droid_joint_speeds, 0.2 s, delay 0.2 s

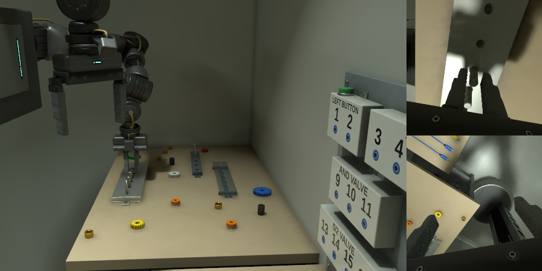R joints 131 33 -113 128 -70 28 -141, 419 -222 356, 0 0 -100, -59 -80 0, 110. L joints 86 54 -123 128 -61 -24 75, 340 346 52, 0 0 -100, 99 11 0, 21. Torso joints 835. Base. Camera 654 -881 517, -5 96 -27, 100 6 0

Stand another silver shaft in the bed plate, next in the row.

[0.00, -0.01, 0.00, 0.00, 0.00, 0.00, 0.01, 0.00, 0.32, 0.30, 0.09, -0.15, -0.15, 0.42, -0.37, 0.81, 0.000, 0.000, 0.000, 0.00]
